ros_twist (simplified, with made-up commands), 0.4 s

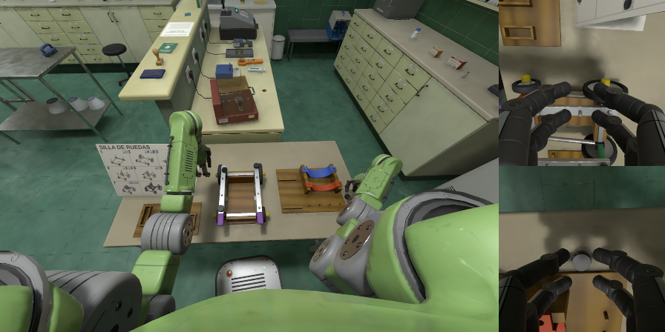R 378 -576 41, 0 0 -100, -99 11 0, 25, tips 18 -21 147, 18 20 147, -18 21 147, -18 -20 147. L 512 126 217, 0 0 -100, 99 -11 0, 24, tips 18 20 147, 18 -20 147, -18 -20 147, -18 20 147. Base. Head -8 56. Camera 104 -12 819, 55 -8 -83, -14 -99 0

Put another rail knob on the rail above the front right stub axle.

right_twist: {linear: {x: 0.002, y: 0.006, z: -0.034}, angular: {x: 0.00, y: -0.01, z: 0.01}}
right_gripper: {position: 0.025}
right_thumb: {thumb_x: 0.000, thumb_y: 0.000, thumb_z: 0.000}
right_index: {index_x: 0.000, index_y: 0.000, index_z: 0.000}
right_middle: {middle_x: 0.000, middle_y: 0.000, middle_z: 0.000}
right_ring: {ring_x: 0.000, ring_y: 0.000, ring_z: 0.000}
left_twist: {linear: {x: 0.000, y: 0.000, z: 0.000}, angular: {x: 0.00, y: 0.00, z: 0.00}}
left_gripper: {position: 0.024}
left_thumb: {thumb_x: 0.000, thumb_y: 0.000, thumb_z: 0.000}
left_index: {index_x: 0.000, index_y: 0.000, index_z: 0.000}
left_middle: {middle_x: 0.000, middle_y: 0.000, middle_z: 0.000}
left_ring: {ring_x: 0.000, ring_y: 0.000, ring_z: 0.000}
cmd_vel: {linear: {x: 0.000, y: 0.000}, angular: {z: 0.000}}
head: {pan: 0.00, tilt: 0.00}
